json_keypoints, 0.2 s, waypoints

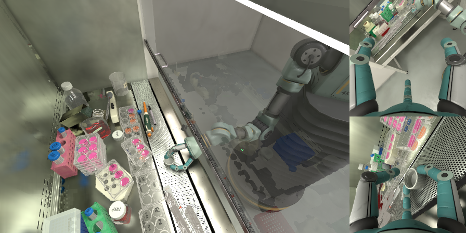R 508 -579 35, 65 -67 -36, -25 26 -93, 46, tips 0 -28 144, 29 14 146, -29 13 146. L 403 19 229, 34 -79 -50, -91 -41 2, 142, tips 0 82 147, 71 -41 147, -71 -41 147. Camera 792 -430 677, -60 -27 -76, -42 91 1
{"right": {"points": [430.6, -498.6, 77.7, 516.3, -587.9, 65.2, 499.9, -571.0, 4.0], "thumb": [0.0, -28.0, 144.2], "index": [29.4, 13.6, 145.5], "middle": [-29.0, 13.3, 145.6]}, "left": {"points": [361.4, 114.3, 289.4, 328.7, -14.0, 230.6, 476.7, 52.3, 227.5], "thumb": [0.0, 82.0, 146.6], "index": [71.1, -41.0, 146.5], "middle": [-71.1, -41.0, 146.5]}}

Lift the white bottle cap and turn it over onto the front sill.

{"right": {"points": [430.6, -498.5, 77.9, 510.5, -581.9, 44.2, 505.5, -576.8, 25.5], "thumb": [0.0, -7.0, 135.2], "index": [-4.6, -2.4, 127.5], "middle": [4.0, -2.7, 127.6]}, "left": {"points": [361.3, 114.2, 289.4, 328.6, -14.0, 230.6, 476.6, 52.2, 227.6]}}
